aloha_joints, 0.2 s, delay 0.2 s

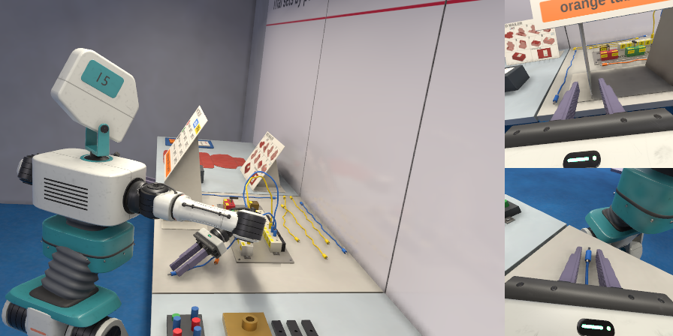R joints 92 91 -115 122 -51 99 -120, 120 -296 22, -72 45 -52, 53 85 0, 32. L joints 67 50 -73 72 -30 37 -81, 670 168 92, 52 -82 -24, -84 -54 0, 44. Torso joints 295. Base. Camera -1083 -950 752, 91 33 -25, 36 -93 11
[1.161, 0.869, -1.272, 1.258, -0.516, 0.645, -1.410, 0.34, 1.598, 1.595, -2.005, 2.138, -0.895, 1.731, -2.087, 0.25, 0.295, 0.000, 0.000, 0.000]

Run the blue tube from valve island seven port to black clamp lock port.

[1.162, 0.869, -1.273, 1.258, -0.516, 0.644, -1.409, 0.34, 1.588, 1.599, -2.010, 2.136, -0.909, 1.713, -2.096, 0.25, 0.295, 0.000, 0.000, 0.000]
